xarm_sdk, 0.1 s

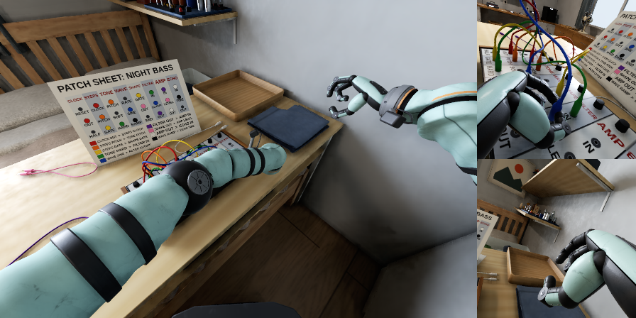R 545 -240 1097, 44 52 -73, 83 6 55, 13, tips 14 22 91, 14 57 91, 5 37 62. L 595 48 865, 74 46 -50, 53 -85 -1, 0, tips 15 -29 89, 17 -46 91, 6 -38 52. Base. Head -3 38. Camera 171 -6 1321, 67 -4 -74, -5 -100 1
right.set_servo_cartesian([544.7, -239.9, 1097.3, 143.1, -24.3, 110.9])
right.set_gripper_position(134)
right.move_thumb(14.2, 21.7, 90.7)
right.move_index(14.2, 57.3, 91.3)
right.move_middle(5.2, 36.8, 62.2)
left.set_servo_cartesian([594.6, 48.2, 865.4, -179.3, -60.3, 31.3])
left.set_gripper_position(3)
left.move_thumb(14.6, -29.3, 89.5)
left.move_index(17.1, -46.1, 91.4)
left.move_middle(5.7, -38.1, 52.1)
base.move(0.0, 0.0, 0.0)
head.move(-2.7, 37.5)

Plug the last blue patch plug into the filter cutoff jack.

right.set_servo_cartesian([545.0, -240.1, 1097.2, 143.1, -24.3, 110.9])
right.set_gripper_position(136)
right.move_thumb(13.9, 21.5, 90.0)
right.move_index(13.9, 57.1, 91.2)
right.move_middle(5.2, 36.9, 62.4)
left.set_servo_cartesian([595.0, 48.0, 865.0, -179.3, -60.3, 31.4])
left.set_gripper_position(0)
left.move_thumb(17.6, -40.3, 84.4)
left.move_index(18.1, -35.1, 84.4)
left.move_middle(5.7, -38.1, 51.8)
head.move(-2.6, 37.5)
